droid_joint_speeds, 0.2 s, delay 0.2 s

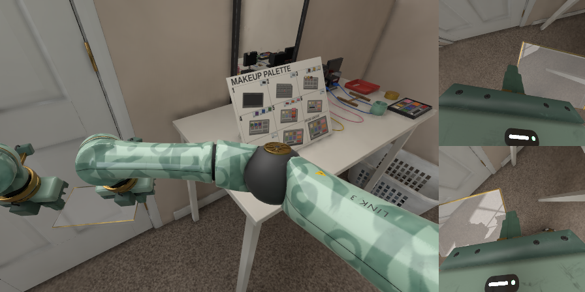R joints 92 -10 -87 62 91 -106 -65, 587 91 47, 31 -8 -95, -16 -99 3, 0. L joints 59 40 -37 97 84 -115 -118, 613 291 50, 34 0 -94, -14 -99 -5, 0. Torso joints 204. Base. Camera 211 -21 488, 76 -19 -62, -25 -97 0

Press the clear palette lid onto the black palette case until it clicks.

[0.00, 0.01, 0.00, 0.03, 0.01, -0.01, 0.02, 1.00, 0.00, 0.01, 0.00, 0.02, 0.01, -0.01, 0.01, 1.00, 0.000, 0.000, 0.000, 0.00]
